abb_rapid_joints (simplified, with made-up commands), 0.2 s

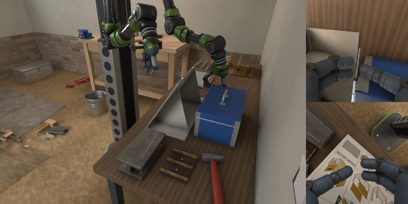R joints 21 -15 136 -12 -84 -165, 365 -353 259, -3 0 -100, -78 63 3, 13, tips 0 -16 130, 12 14 131, -12 14 130. L joints -28 23 65 -14 -67 -145, 551 -25 98, -26 -1 -97, 96 5 -26, 9, tips 0 13 129, 12 -13 131, -12 -13 131. Torso joints 822. Base. Camera 770 -992 551, -46 74 -50, 85 52 -2
T_ROB_R: MoveAbsJ [20.6,-15.3,136.2,-12.0,-83.9,-164.8], v10, fine, tool0;
T_ROB_R: g_MoveTo 12.7;
T_ROB_R: Set_thumb [0.0,-15.6,129.7];
T_ROB_R: Set_index [11.5,14.2,130.5];
T_ROB_R: Set_middle [-11.5,14.1,130.4];
T_ROB_L: MoveAbsJ [-28.4,22.7,65.2,-14.3,-66.9,-145.4], v10, fine, tool0;
T_ROB_L: g_MoveTo 9.5;
T_ROB_L: Set_thumb [0.0,13.4,128.6];
T_ROB_L: Set_index [11.5,-13.3,130.8];
T_ROB_L: Set_middle [-11.5,-12.9,130.6];
Set_torso [821.8];
Set_base [0.0,0.0,0.0];

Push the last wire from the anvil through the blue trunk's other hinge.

T_ROB_R: g_MoveTo 12.9;
T_ROB_R: Set_thumb [0.0,-15.5,129.9];
T_ROB_R: Set_index [11.5,14.1,130.4];
T_ROB_R: Set_middle [-11.5,13.4,130.9];
T_ROB_L: g_MoveTo 12.8;
T_ROB_L: Set_thumb [0.0,15.5,129.4];
T_ROB_L: Set_index [11.5,-14.7,130.8];
T_ROB_L: Set_middle [-11.5,-14.1,130.6];
Set_base [0.0,0.2,0.0];
